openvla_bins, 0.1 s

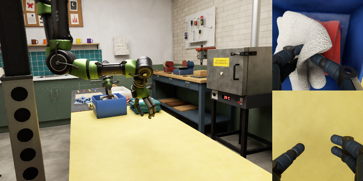R 49 112 965, 27 93 24, 66 0 -75, 46, tips 0 -32 146, 12 31 147, -12 31 147. L -189 57 1498, 10 91 39, 33 34 -88, 7, tips 0 -4 141, 12 -28 146, -12 -28 146. Base. Camera 1227, -4 -98 -17

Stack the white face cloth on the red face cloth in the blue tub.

128 128 128 128 128 128 94 128 128 128 128 128 128 128 128 128 128 128 127 126 129 128 0 128 128 128 128 128 128 128 128 128 128 128 128
